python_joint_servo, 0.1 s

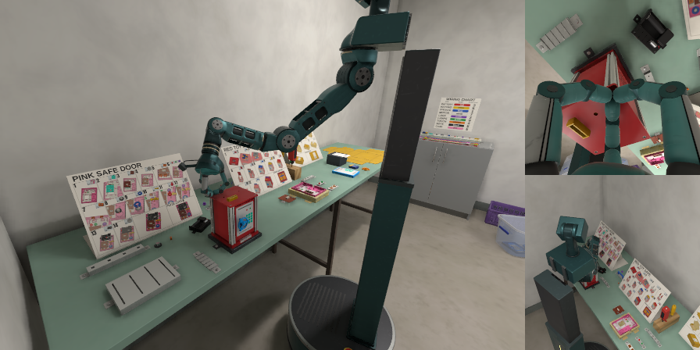R joints -40 43 65 35 -89 120, 463 397 182, 1 -1 -100, 26 -97 1, 4, tips 0 -10 135, 9 5 135, -9 5 135. Torso joints 757. Base. Camera -67 1010 559, 44 -83 -35, -88 -47 1
arm.servo_j([-0.690, 0.754, 1.128, 0.616, -1.555, 2.091])
arm.gripper.move(0.004)
arm.move_thumb(0.000, -0.010, 0.135)
arm.move_index(0.009, 0.005, 0.135)
arm.move_middle(-0.009, 0.005, 0.135)
torso.move(0.757)
base.move(0.000, 0.000, 0.000)

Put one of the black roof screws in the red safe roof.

arm.servo_j([-0.690, 0.755, 1.136, 0.615, -1.562, 2.097])
arm.gripper.move(0.006)
arm.move_thumb(0.000, -0.011, 0.135)
arm.move_index(0.010, 0.006, 0.135)
arm.move_middle(-0.010, 0.006, 0.135)
